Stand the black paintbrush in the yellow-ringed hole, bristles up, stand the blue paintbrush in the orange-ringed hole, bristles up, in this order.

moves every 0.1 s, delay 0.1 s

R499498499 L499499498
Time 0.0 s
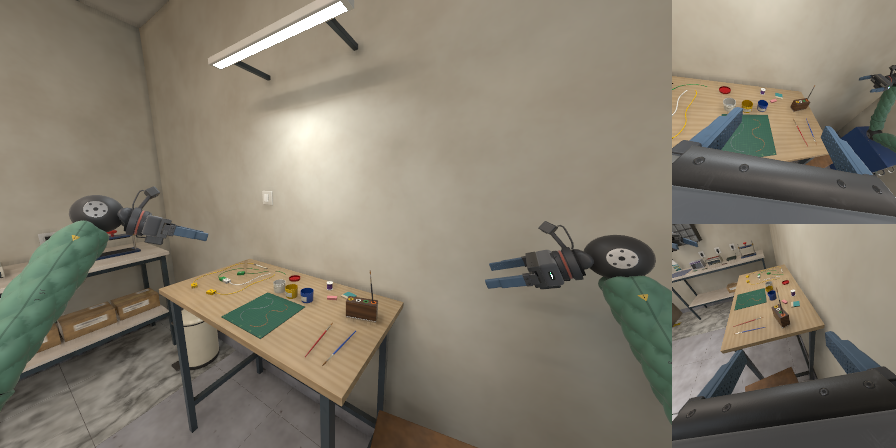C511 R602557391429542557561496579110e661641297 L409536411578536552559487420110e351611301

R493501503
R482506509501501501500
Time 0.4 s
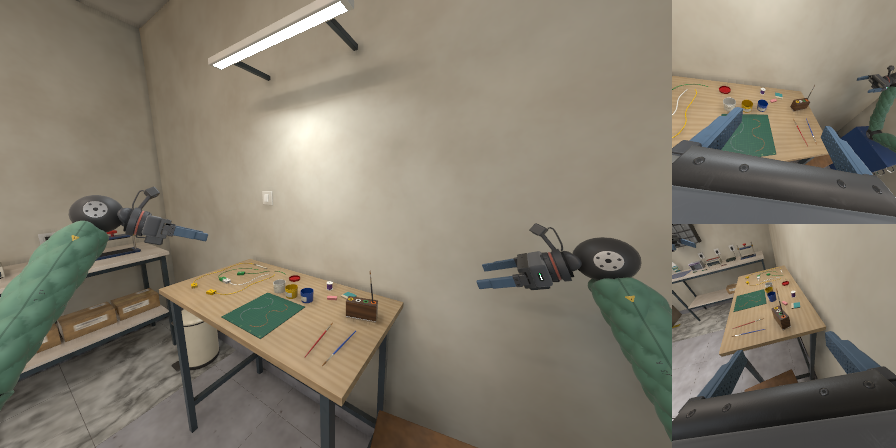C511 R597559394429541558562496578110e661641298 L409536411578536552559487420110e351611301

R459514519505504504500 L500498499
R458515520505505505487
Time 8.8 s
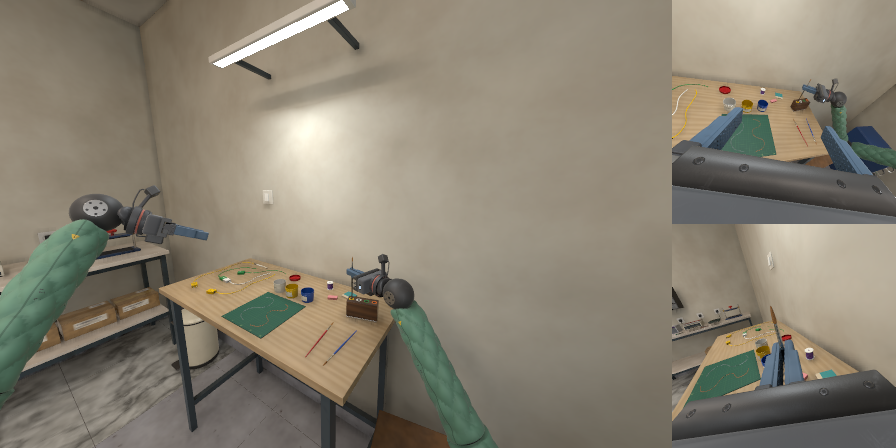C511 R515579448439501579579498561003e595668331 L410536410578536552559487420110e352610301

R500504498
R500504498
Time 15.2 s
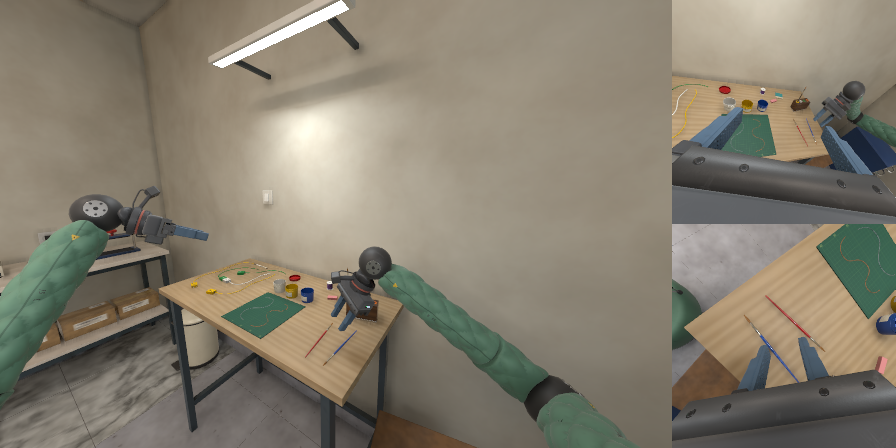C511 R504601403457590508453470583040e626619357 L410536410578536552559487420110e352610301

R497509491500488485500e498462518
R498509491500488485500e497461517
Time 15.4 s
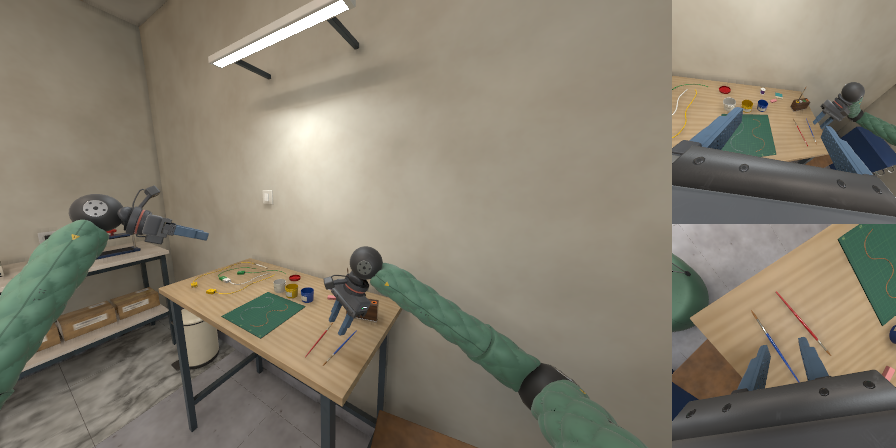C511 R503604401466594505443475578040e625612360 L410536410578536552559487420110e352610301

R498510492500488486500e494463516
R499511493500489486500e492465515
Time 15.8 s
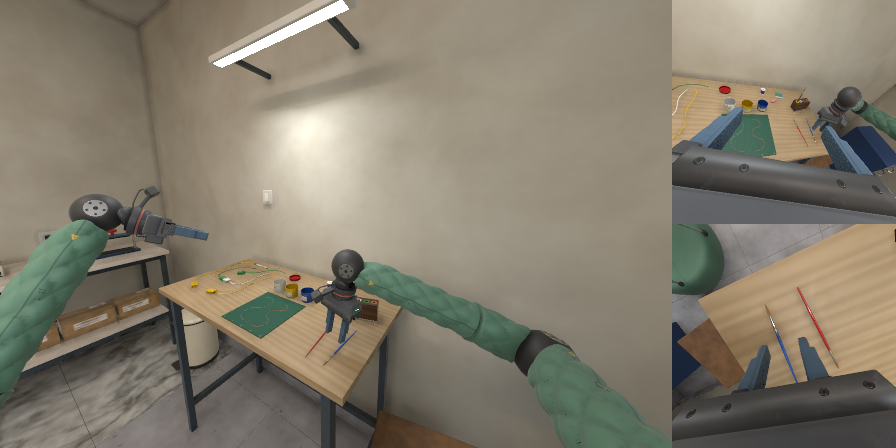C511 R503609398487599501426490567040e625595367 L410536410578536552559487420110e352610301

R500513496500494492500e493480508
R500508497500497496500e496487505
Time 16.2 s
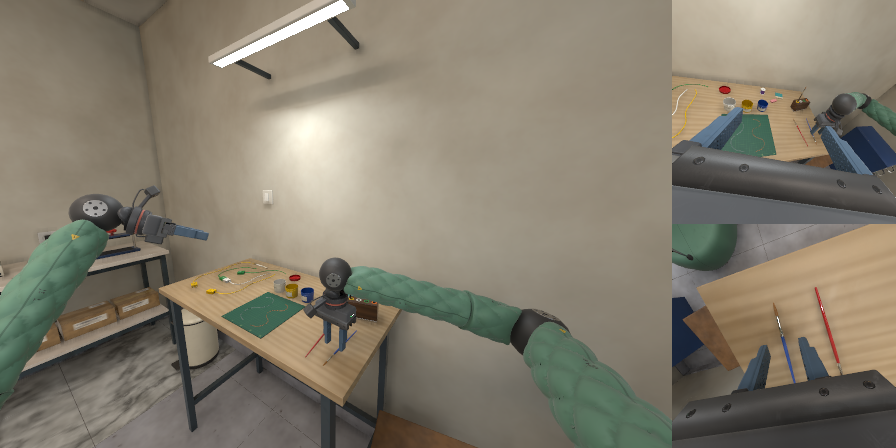C511 R503615396500600500419500559040e623585370 L410536410578536552559487420110e352610301

R500499499500500500500
hold
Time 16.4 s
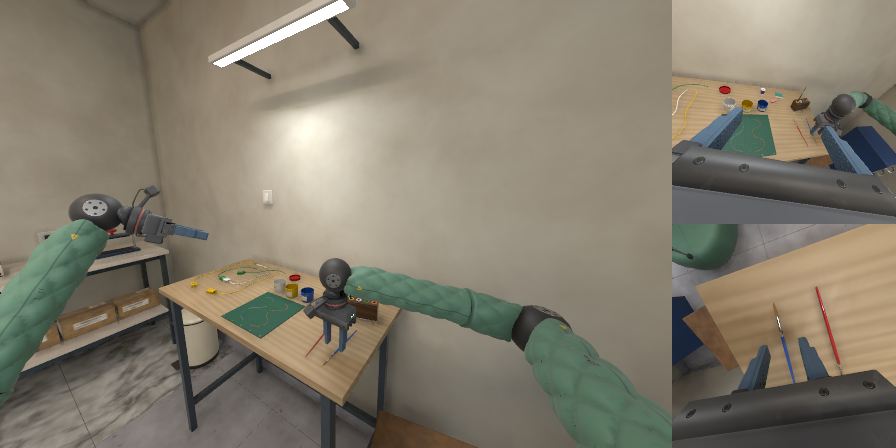C511 R503615397500600500419500559040e624583370 L410536410578536552559487420110e352610301

hold
hold
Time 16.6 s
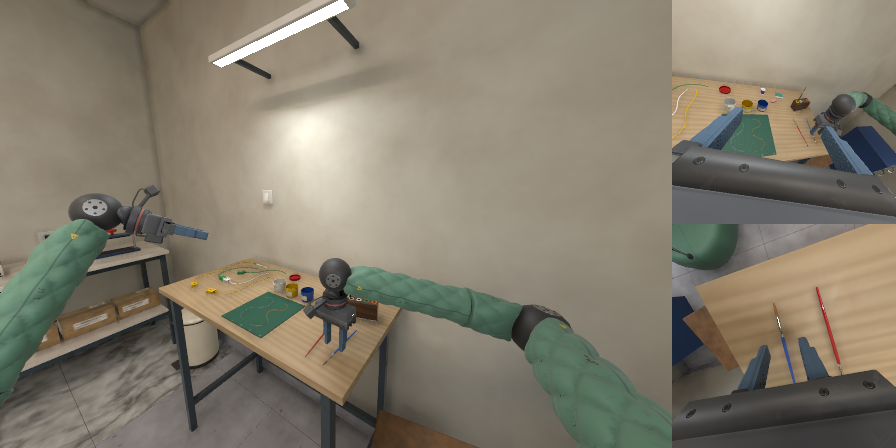C511 R503615397500600500419500559040e624583370 L410536410578536552559487420110e352610301

R500501499
R500503499500500500495
R500504499
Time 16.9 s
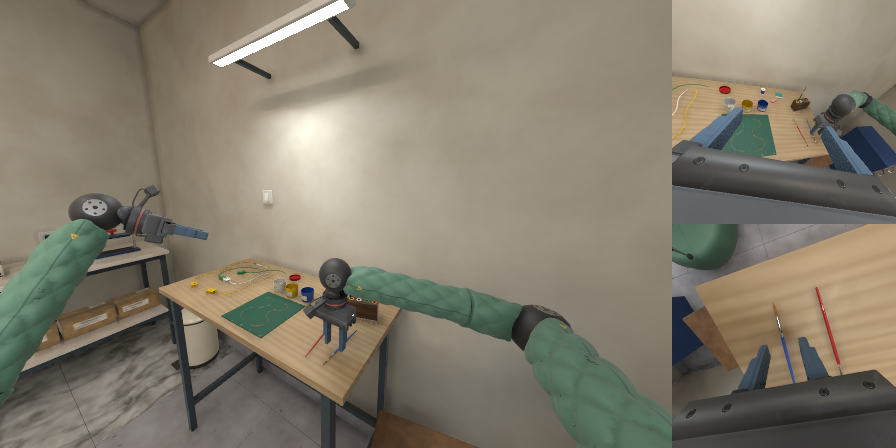C511 R503615397500600500419500559040e624583370 L410536410578536552559487420110e352610301

R499504499
R499505499500499500496
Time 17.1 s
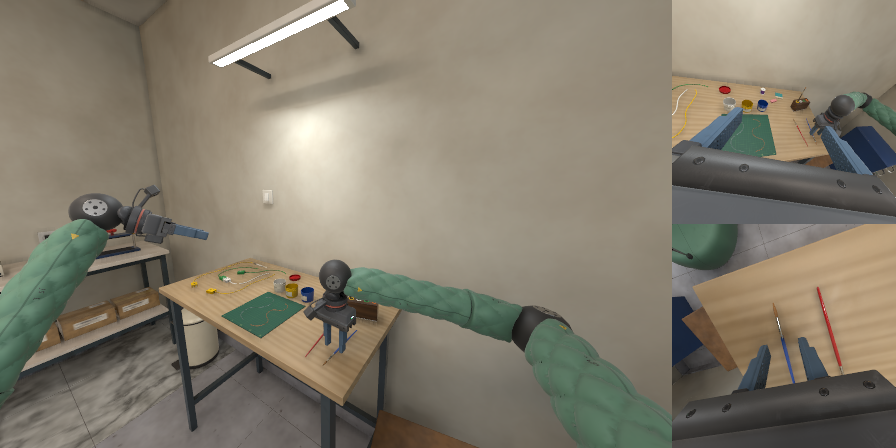C511 R503616397500600500419500559035e624584370 L410536410578536552559487420110e352610301

R500505499
R500504498
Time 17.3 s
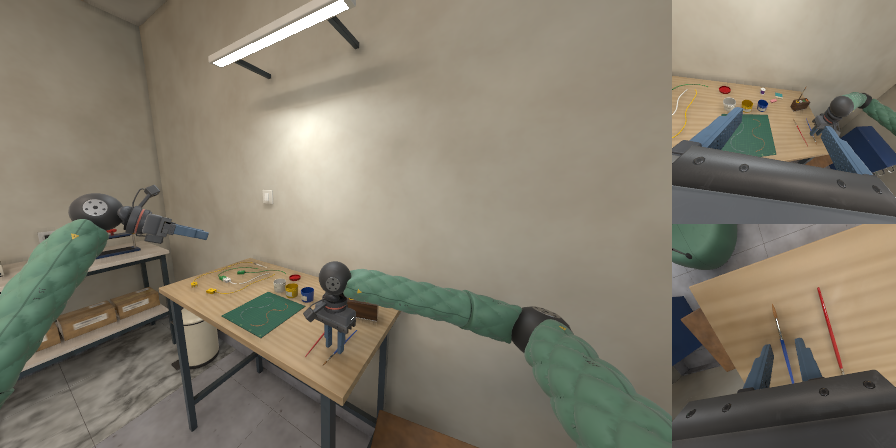C511 R503618397500600500419500558031e624584370 L410536410578536552559487420110e352610301

R500504498
R500504499501500500495
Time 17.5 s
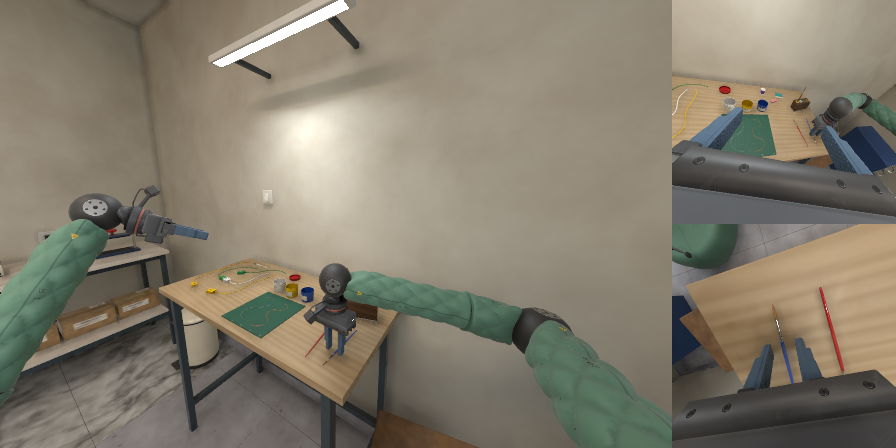C511 R503619396500600500419500558031e624585369 L410536410578536552559487420110e352610301

R500502500
R500501499500500500496
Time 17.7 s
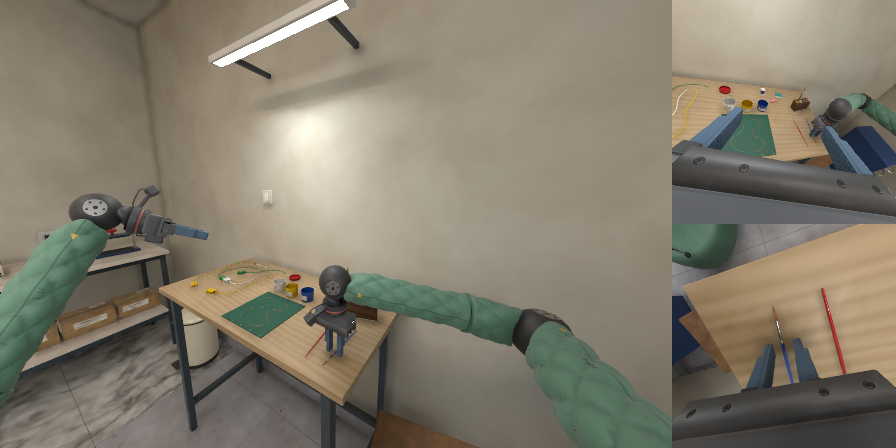C511 R503620396500600500419500558026e624585369 L410536410578536552559487420110e352610301

R500501499
R500501499
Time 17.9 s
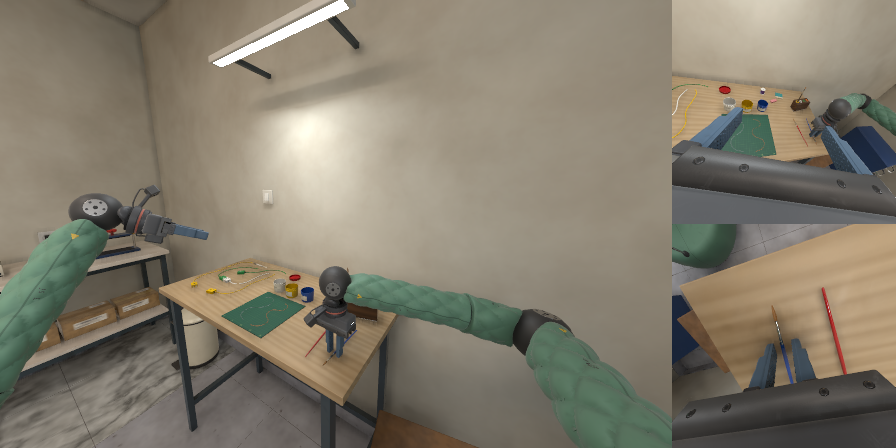C511 R503621396500600500419500558022e624586369 L410536410578536552559487420110e352610301

R500499499
hold
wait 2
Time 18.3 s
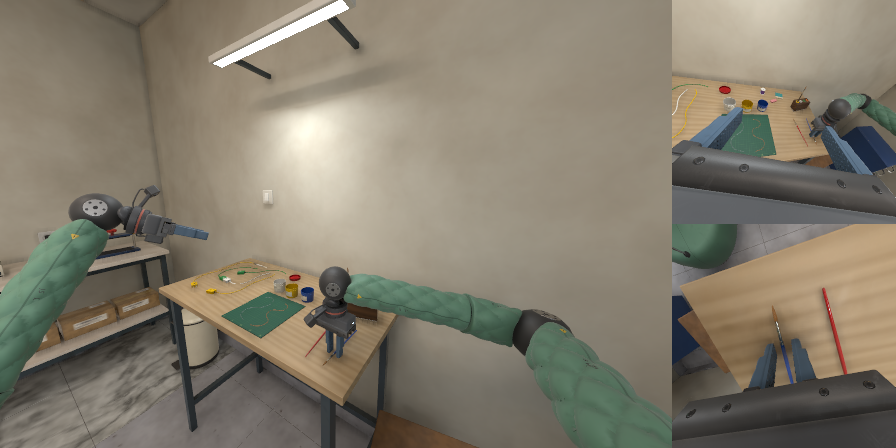C511 R503621397500600500419500558022e624586369 L410536410578536552559487420110e352610301

hold
hold
R500499499500500500478
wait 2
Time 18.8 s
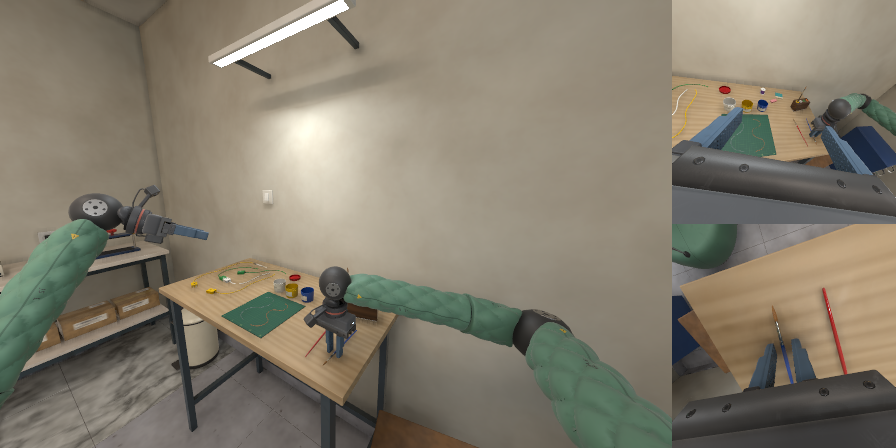C511 R503621396500600500419500558022e624586369 L410536410578536552559487420110e352610301

hold
hold
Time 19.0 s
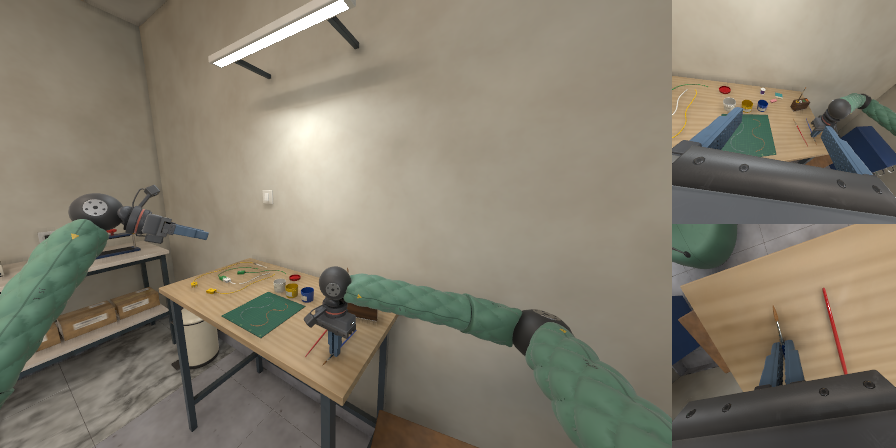C511 R503621396500600500419500558005e624586369 L410536410578536552559487420110e352610301

hold
R500492499
R499486500500501501500
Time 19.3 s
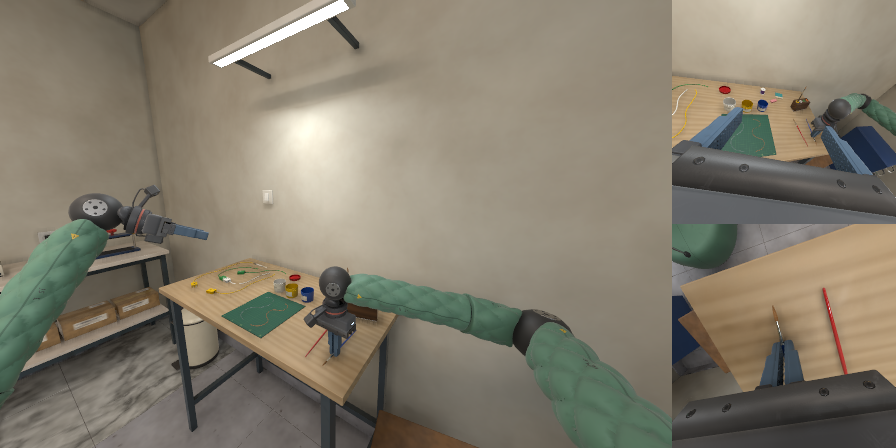C511 R503621396500600500419500558004e624586369 L410536410578536552559487420110e352610301

R497479502499504506500
R494476503498507511500
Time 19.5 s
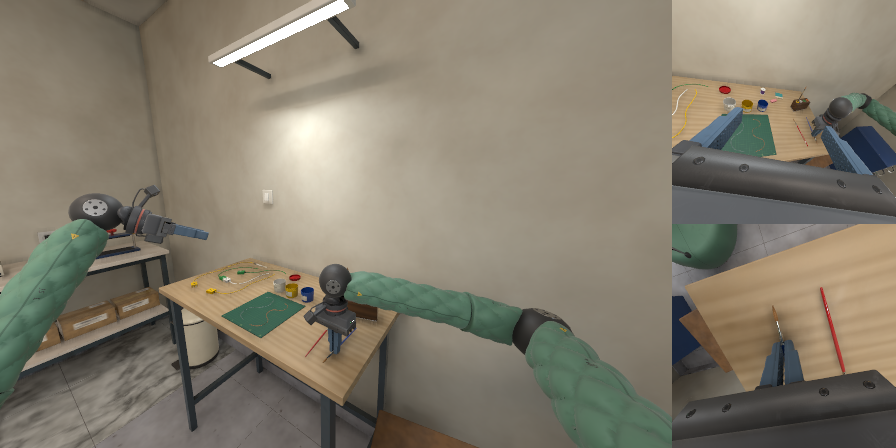C511 R503618397500600500419500559004e624585369 L410536410578536552559487420110e352610301

R494473506497509514500
R495473507496510515500
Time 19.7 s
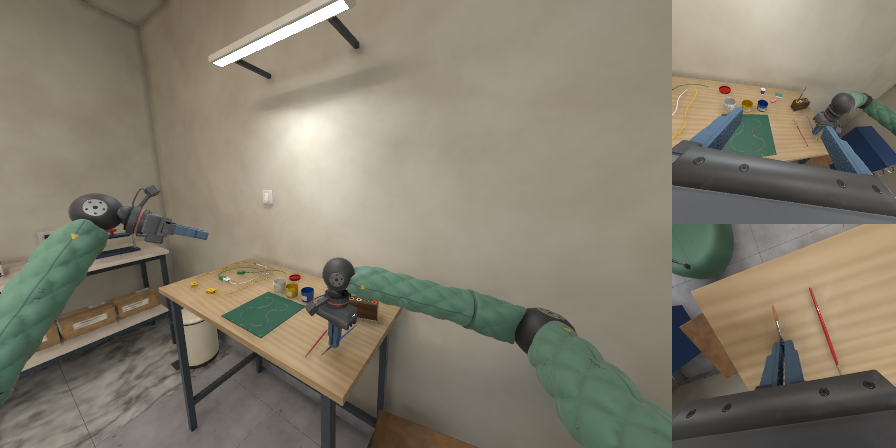C511 R502613397492600499422494563004e626584369 L410536410578536552559487420110e352610301

R496473508496511516500
R497473508497510516500
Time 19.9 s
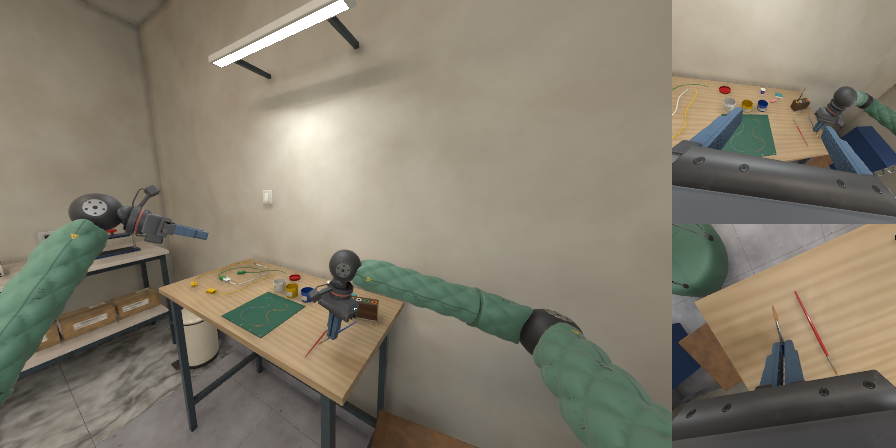C511 R501608399481598497428488569004e628584367 L410536410578536552559487420110e352610301

R498473509497510516500
R500473510496510516500
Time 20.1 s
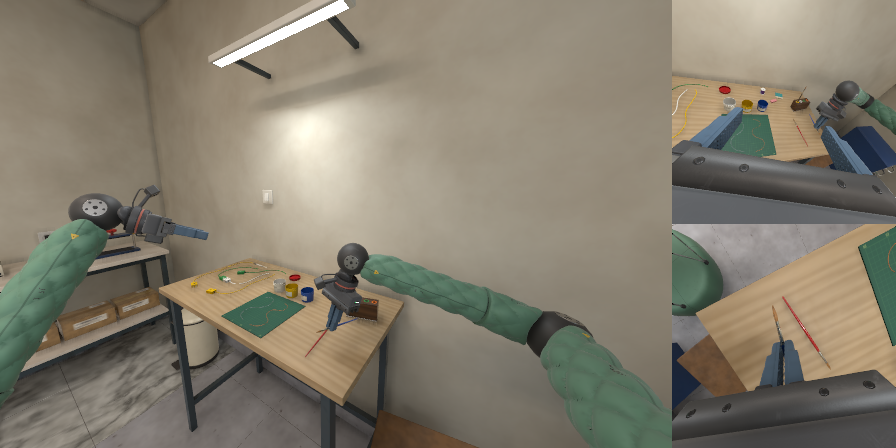C511 R500602401469595496435482574004e631585365 L410536410578536552559487420110e352610301

R502474511496510516500
R504473512496511516500
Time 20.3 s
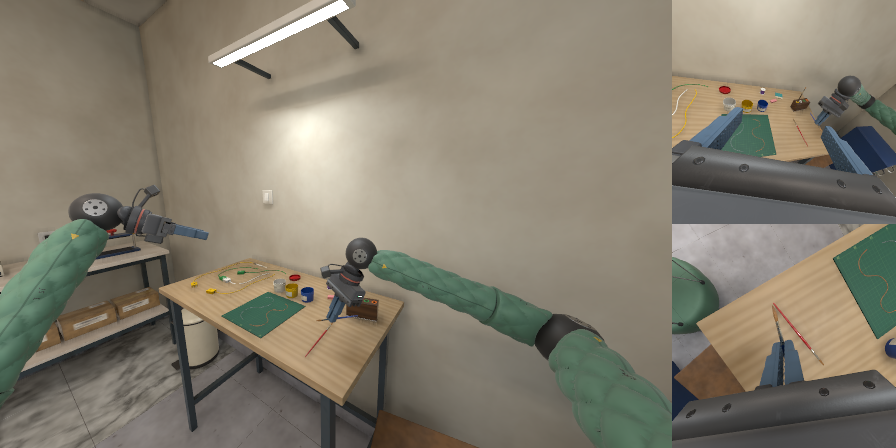C511 R500597403458591496444477579004e635585363 L410536410578536552559487420110e352610301

R505474512497510516500
R506475513497510516500
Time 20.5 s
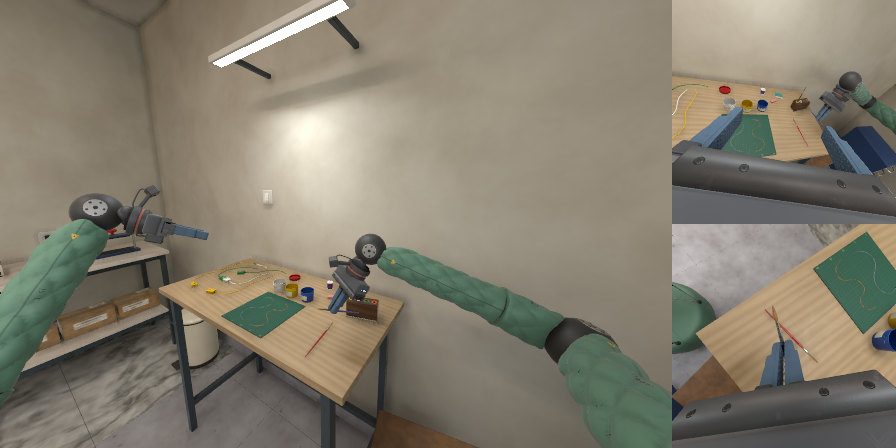C511 R501591406448585498453474584004e638586360 L410536410578536552559487420110e352610301

R508476514497510516500
R509477514497510515500e514503488
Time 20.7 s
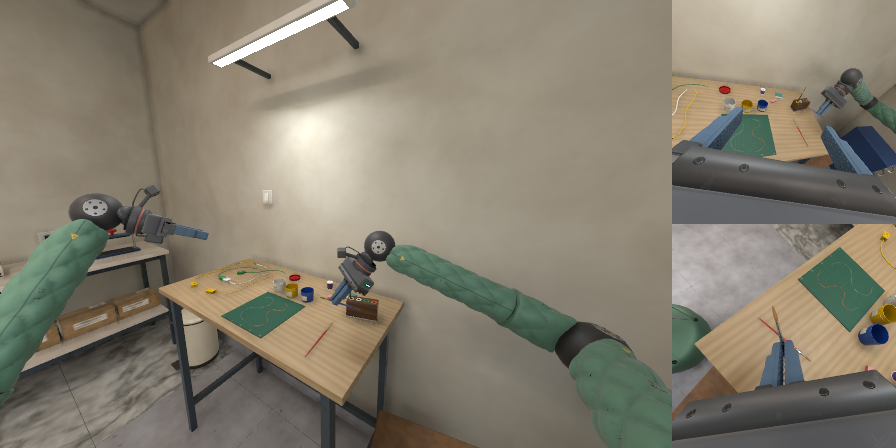C511 R502586409438578500463471588004e642586357 L410536410578536552559487420110e352610301

R511478515496511516500
R513480515496510516500
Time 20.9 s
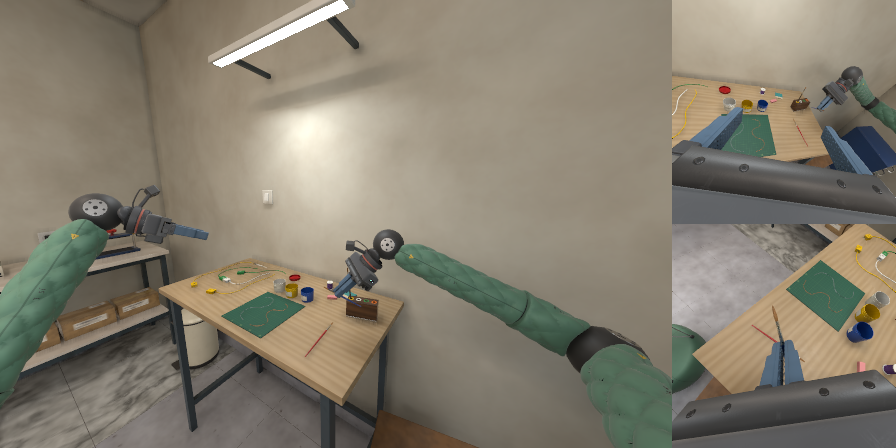C511 R504582413429571503473469591004e646587354 L410536410578536552559487420110e352610301

R515482515497510516500
R516483516497510515500
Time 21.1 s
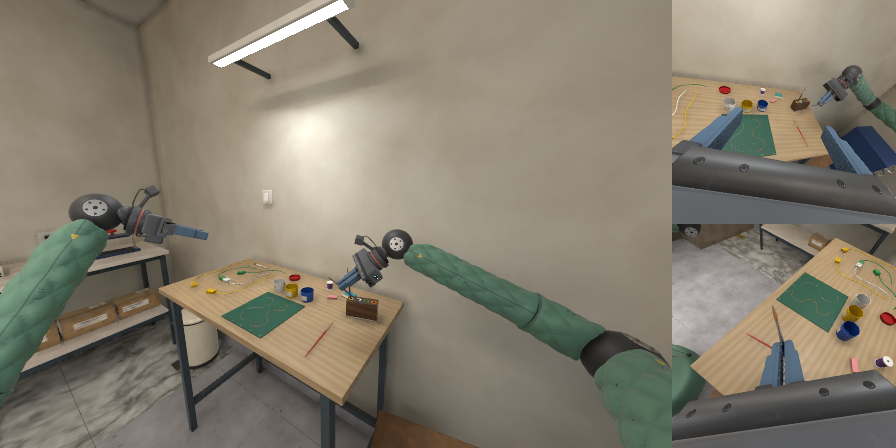C511 R507578416422562507484470594004e650587350 L410536410578536552559487420110e352610301

R517485516497510515500
R519487516496511516500
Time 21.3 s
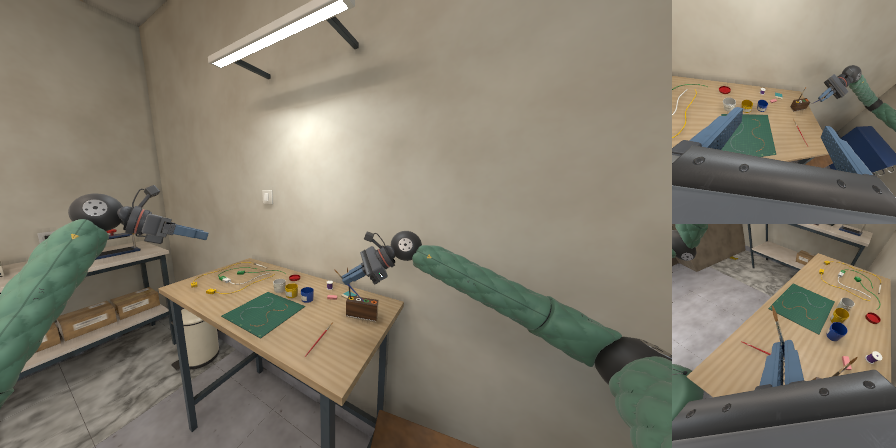C511 R510574420416553511494471596004e654588346 L410536410578536552559487420110e352610301

R519490515496510516500
R520491515497510516500
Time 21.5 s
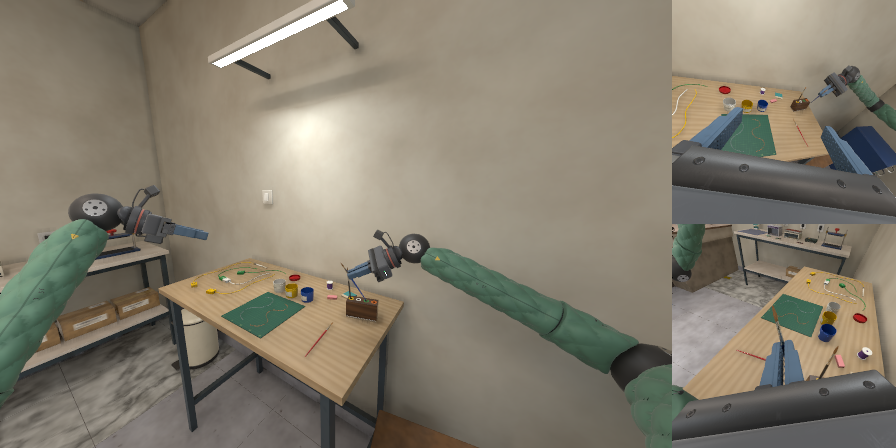C511 R514572424412544517506474596004e658589342 L410536410578536552559487420110e352610301

R521493515497511516500
R520494514497510515500
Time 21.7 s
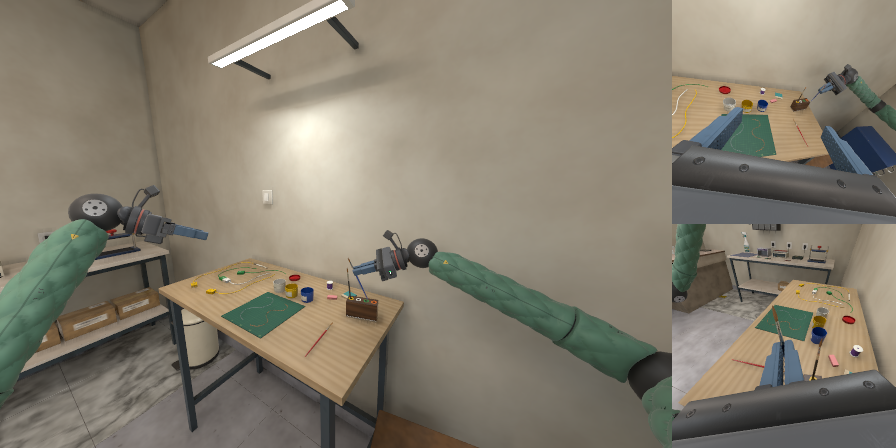C511 R519570428408533523516478596004e661590337 L410536410578536552559487420110e351610301

R521496514497510515500
R522499513497510516500
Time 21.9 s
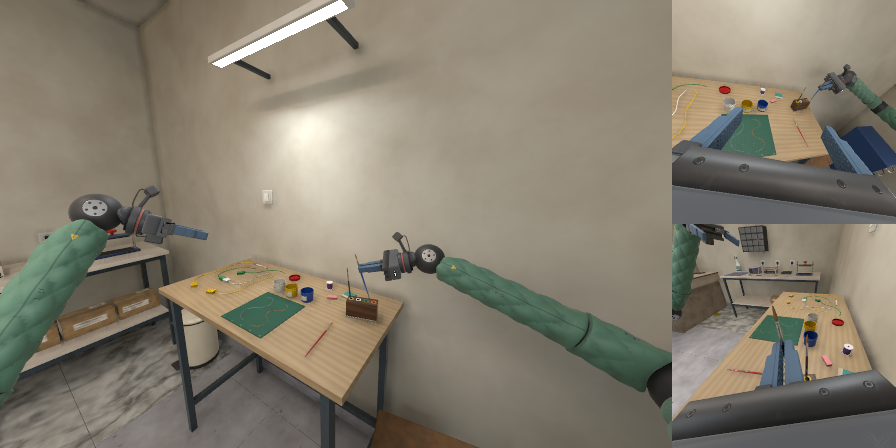C511 R523569431407524529525482595004e665590333 L410536410578536552559487420110e351610301

R522501512496511516500
R522503511496510515500
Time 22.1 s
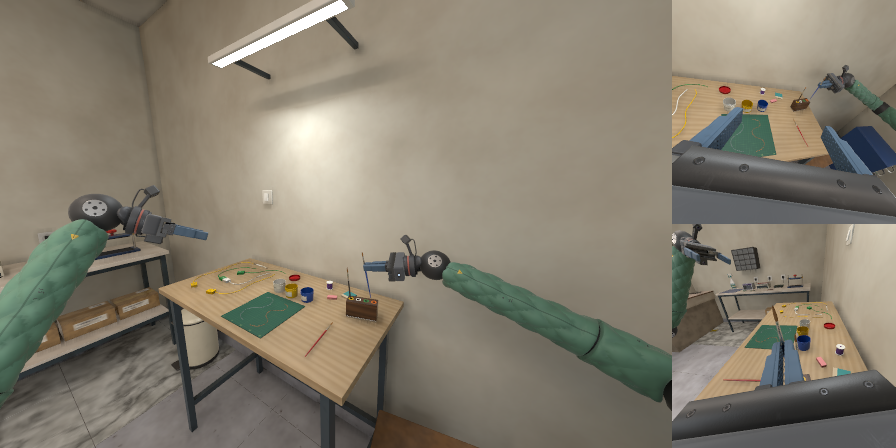C511 R528569434407514535534488593004e667591329 L409536410578536552559487420110e351610301

R517503508498508511500
R512504506499505508500
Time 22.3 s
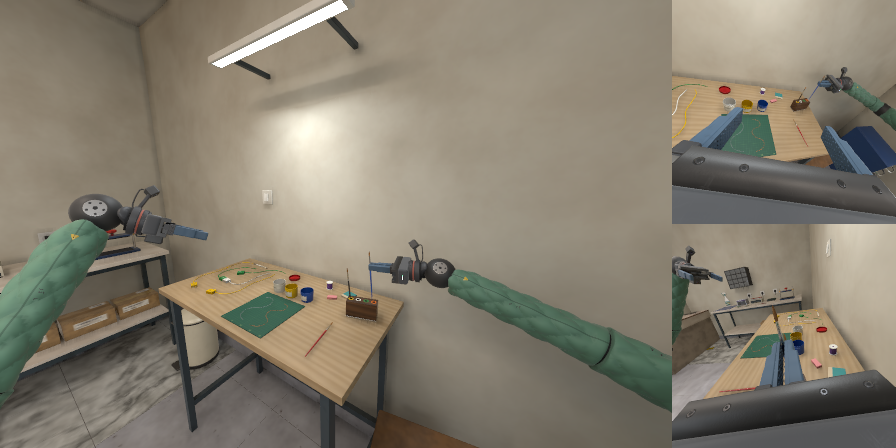C511 R533570437409505542542496591004e670593325 L409536410578536552559487420110e351610301

R506503503
R502502501500501501500e497504503
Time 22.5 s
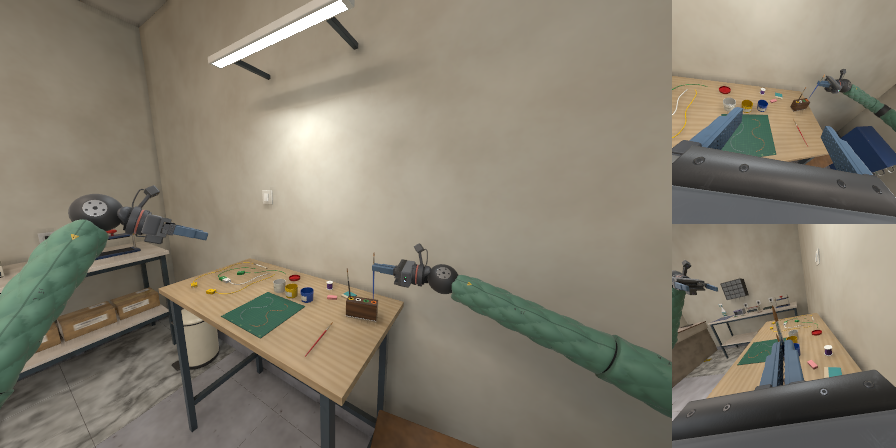C511 R536571438411499546546499589004e670595323 L409536410578536552559487420110e351610301

Re497501504
hold
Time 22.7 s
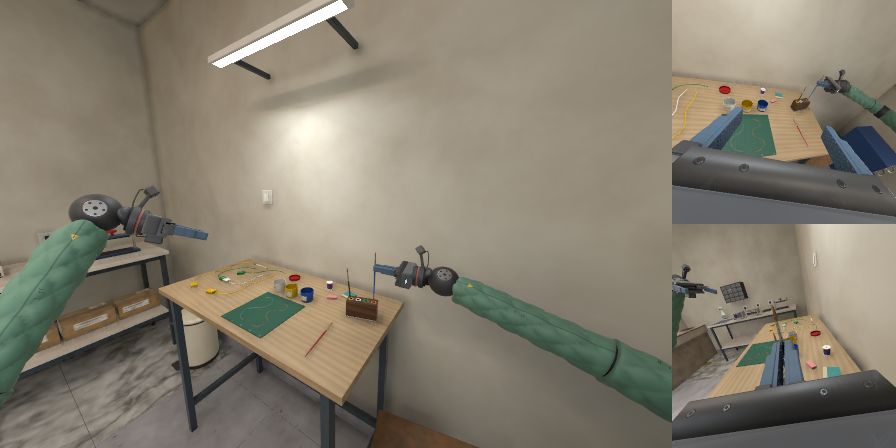C511 R537572439412499547547500589004e670596323 L409536411578536552559487420110e351610301

hold
R500498499
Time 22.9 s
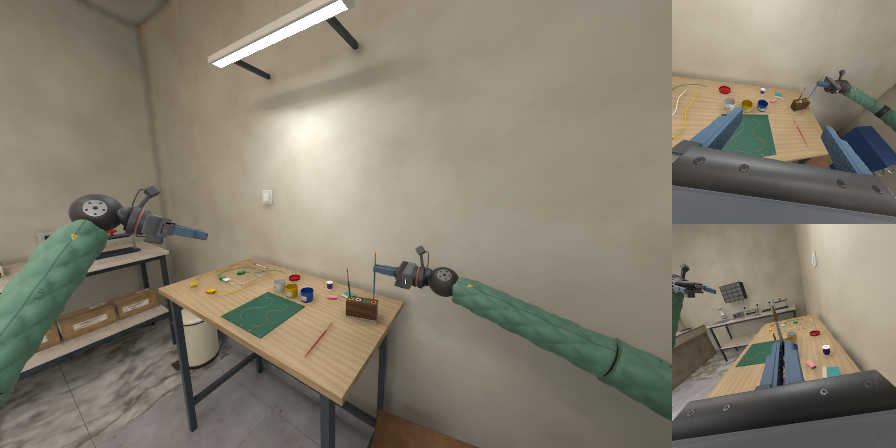C511 R537572439412499547547500588004e671596323 L409536410578536552559487420110e351610301

hold
R500500499499500500500
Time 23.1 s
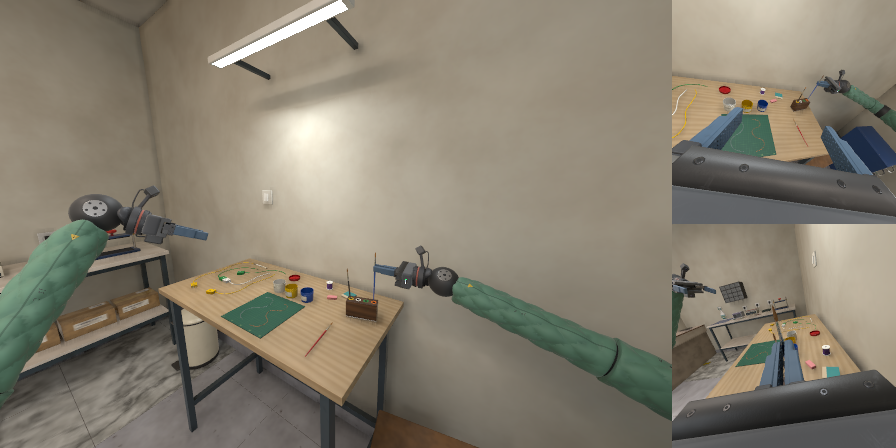C511 R537572439412499547547500588004e671596323 L409536410578536552559487420110e351610301

R500503499
R500504499
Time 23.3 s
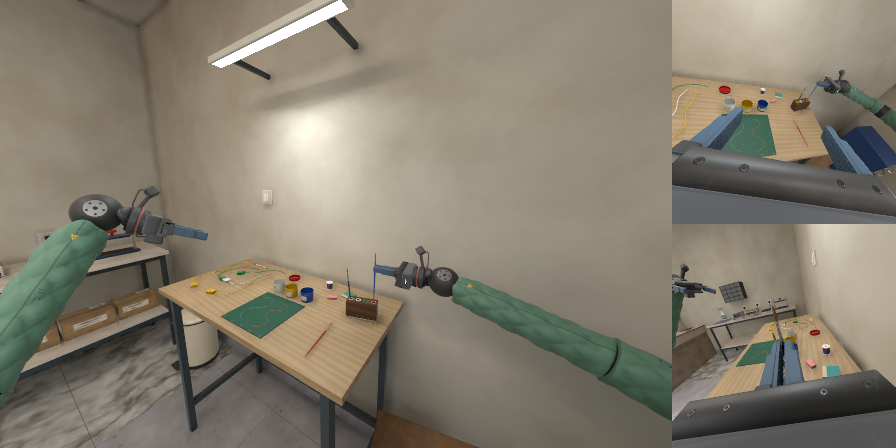C511 R537572439412499547547500588004e671595323 L409536410578536552559487420110e351610301

R500504498
R500504498
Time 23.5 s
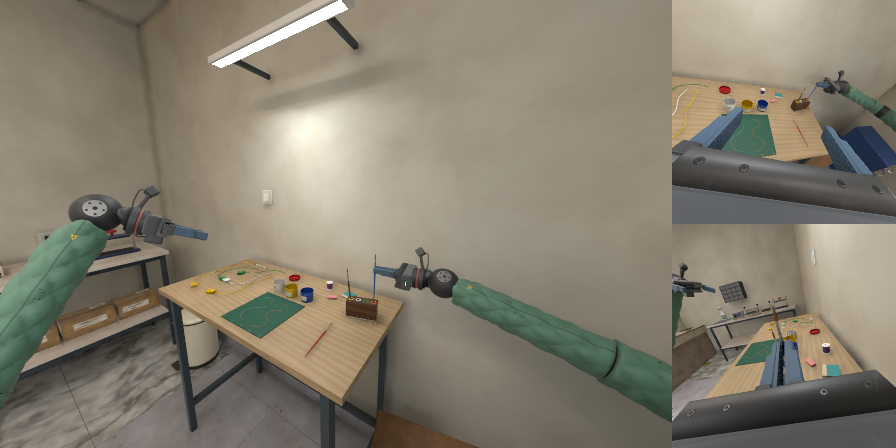C511 R537574439412499547547501588004e670596323 L409536410578536552559487420110e351610301

R499504499
R499504499
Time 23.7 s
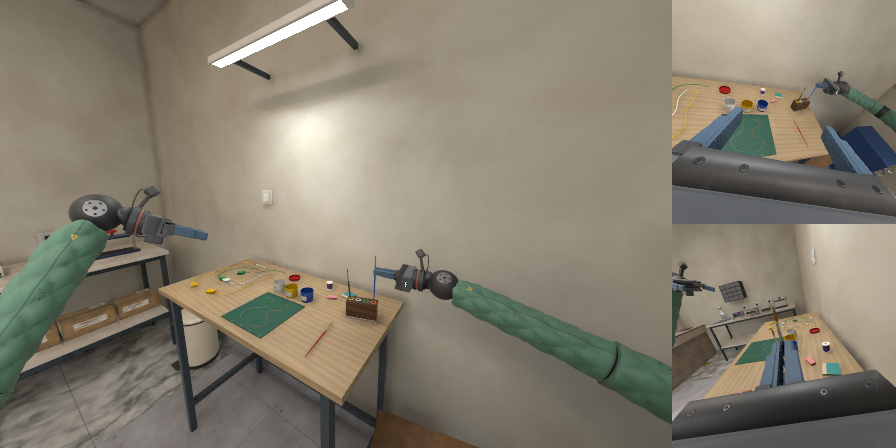C511 R537575439412499547547500588004e671597322 L409536410578536552559487420110e351610301

R499504498
R500504498
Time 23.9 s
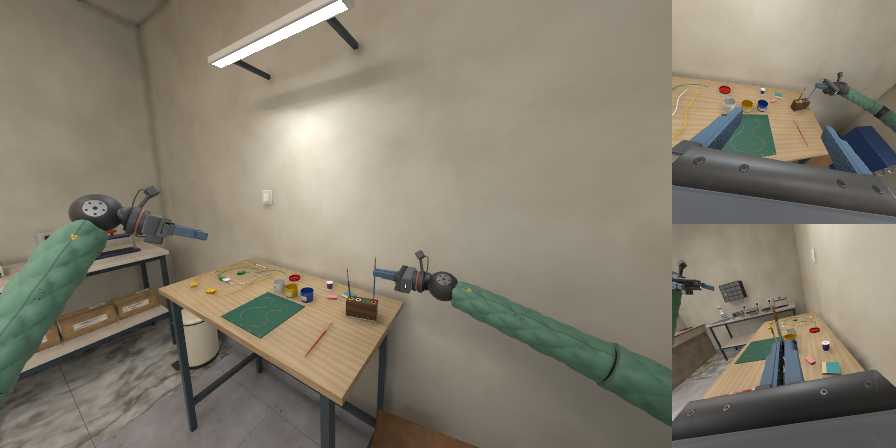C511 R537576439412499547547500588004e670598322 L409536410578536552559487420110e351610301

R500504499
R500504499
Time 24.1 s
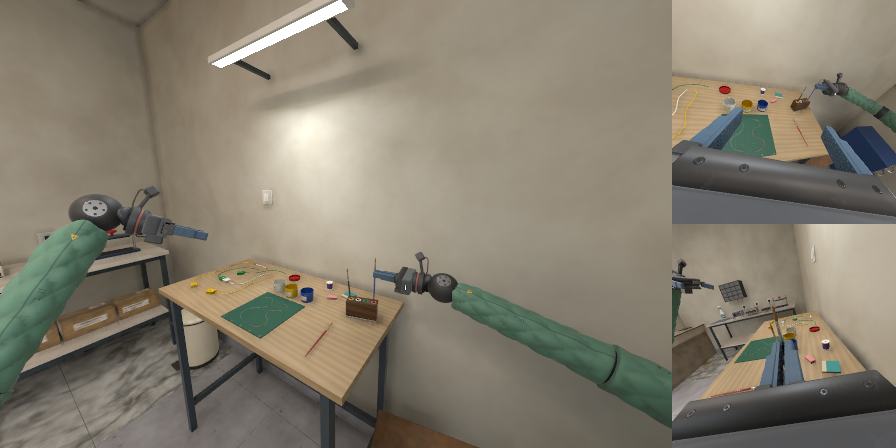C511 R537578439412499547547500588004e670598322 L409536410578536552559487420110e351610301

R499504499
R500504498
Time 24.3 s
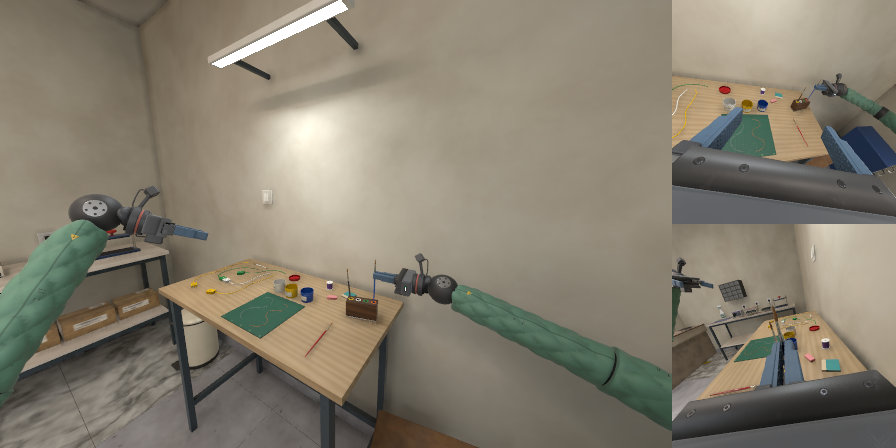C511 R537579439412499547547500588004e670599322 L409536410578536552559487420110e351610301

R500504498
R500504499
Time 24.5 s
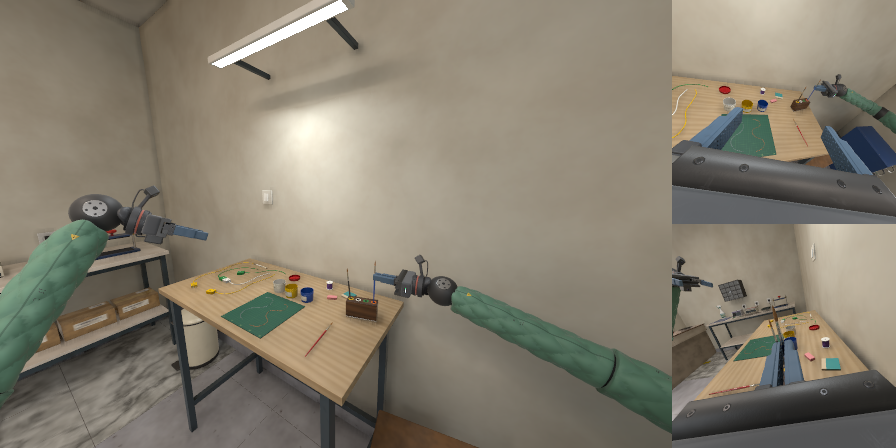C511 R537580439412499547547500588004e670600322 L409536410578536552559487420110e351610301

R499504499
R500504499
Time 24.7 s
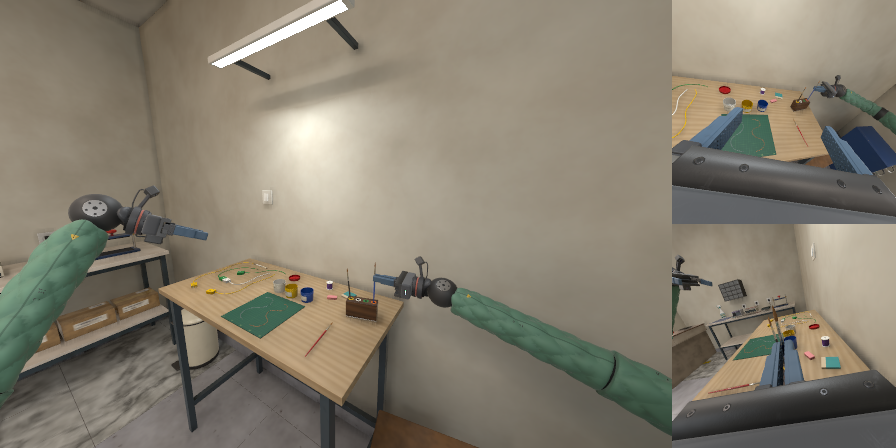C511 R537581439412499547547500588004e670601321 L409536410578536552559487420110e351610301

R500504498
R500504498
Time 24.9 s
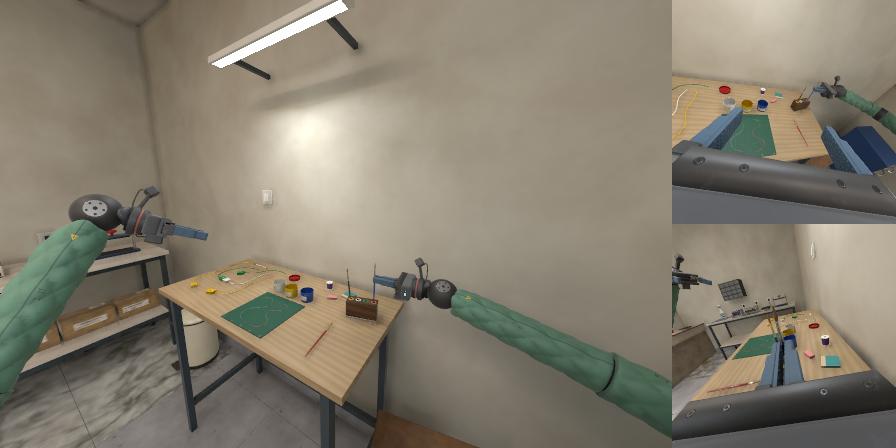C511 R537583439412499547547500588004e670602321 L409536410578536552559487420110e351610301

R500504499
R500503499
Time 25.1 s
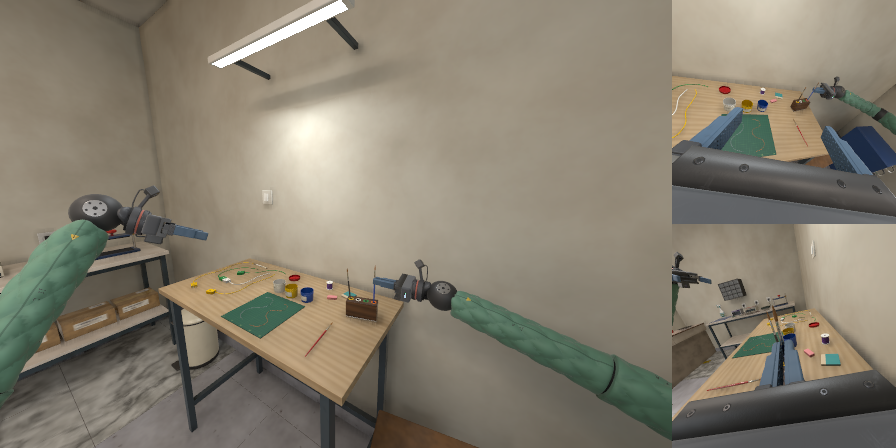C511 R537584439412499547547501588004e670603321 L409536410578536552559487420110e351610301

R499504499
R499504499
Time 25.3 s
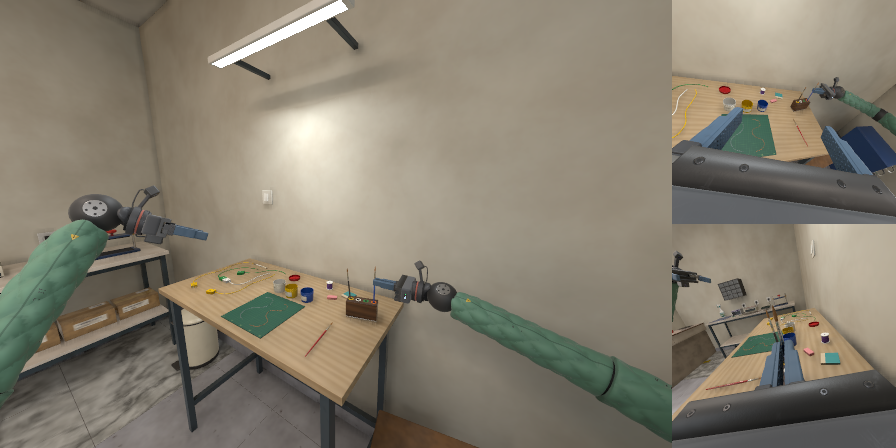C511 R537585439412499547547500588004e669604321 L409536410578536552559487420110e351610301

R500504499
R500504498
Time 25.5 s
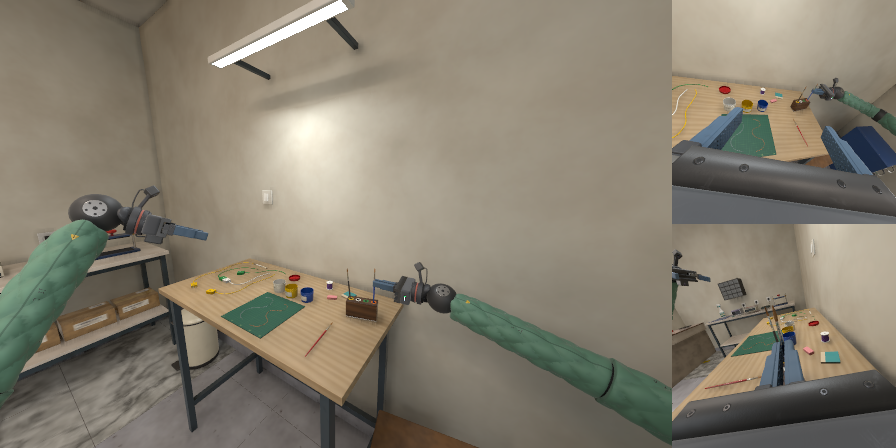C511 R537586439412499547547500588004e669605321 L409536410578536552559487420110e351610301

R500504498
R500502499
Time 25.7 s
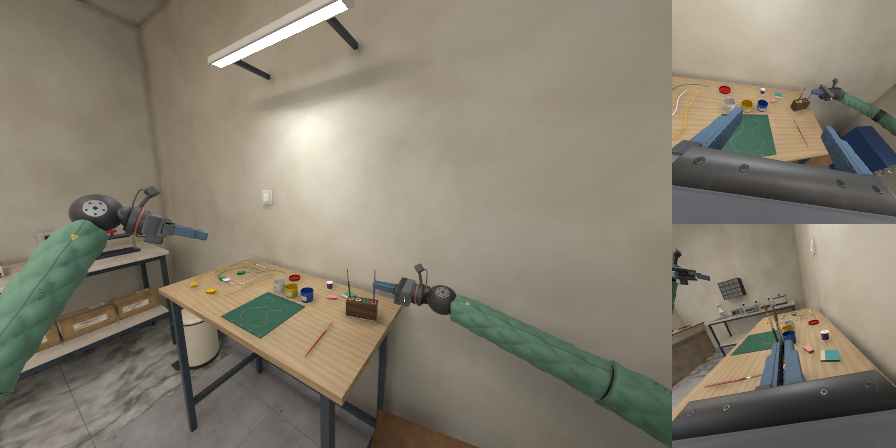C511 R537588439412499547547501588004e669606320 L409536410578536552559487420110e351610301

R500501499
R499498499
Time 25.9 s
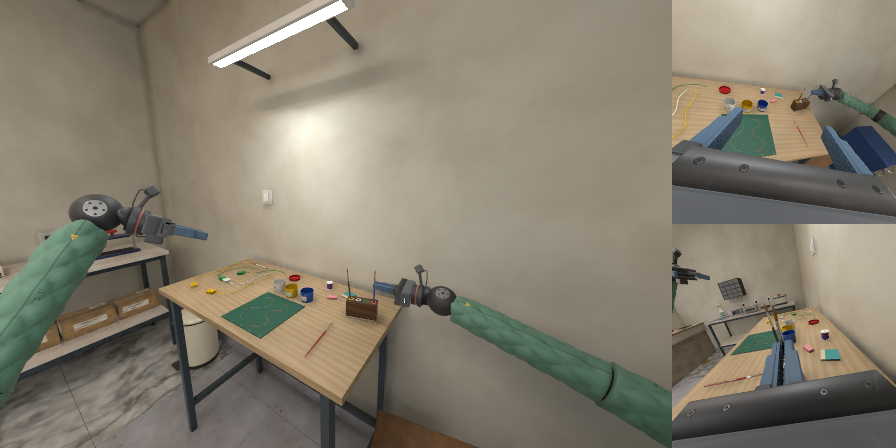C511 R537588439412499547547501588004e669606320 L409536410578536552559487420110e351610301

hold
hold
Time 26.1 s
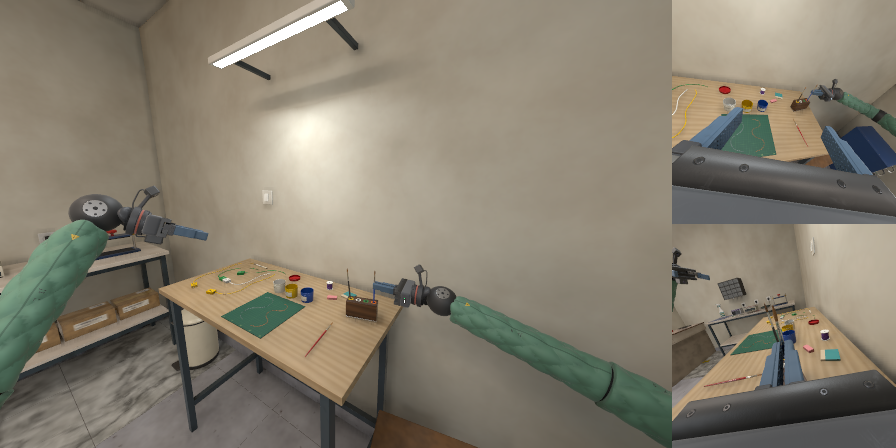C511 R537588439412499547547500588004e669606320 L409536411578536552559487420110e351610301

hold
R500498498
hold
R500498499500500500520
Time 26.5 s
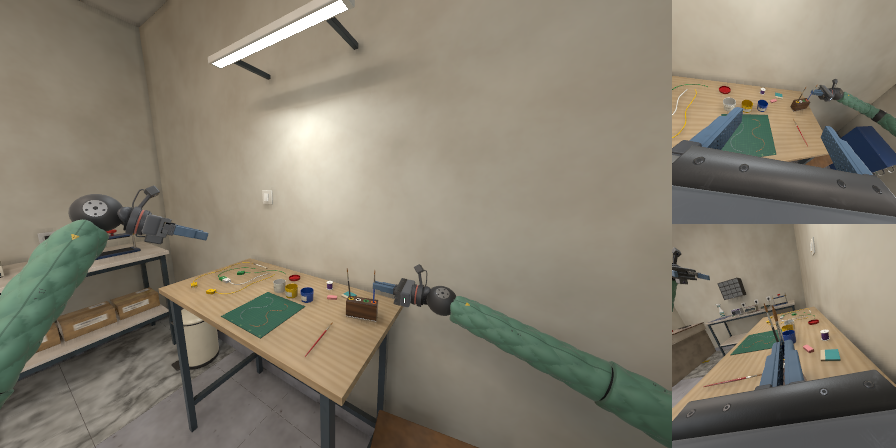C511 R537588439412499547547500588004e669606320 L409536410578536552559487420110e351610301

hold
hold
